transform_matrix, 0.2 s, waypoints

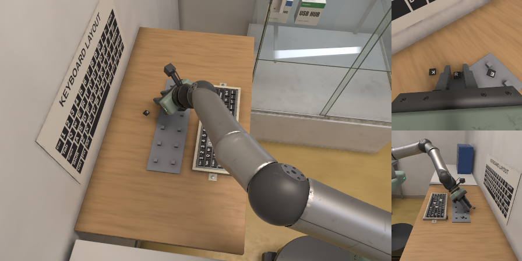R 704 -429 885, 64 -38 -67, -51 -86 0, 24. Base. Camera 514 108 1652, 7 -49 -87, -99 -13 -1
matrix: 0.575 -0.514 0.636 0.704 -0.345 -0.858 -0.381 -0.429 0.741 -0.001 -0.671 0.885; gripper: 0.024
base: 0.000 0.000 0.000

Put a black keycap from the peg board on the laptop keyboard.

matrix: 0.573 -0.515 0.637 0.704 -0.346 -0.857 -0.382 -0.429 0.743 -0.001 -0.669 0.877
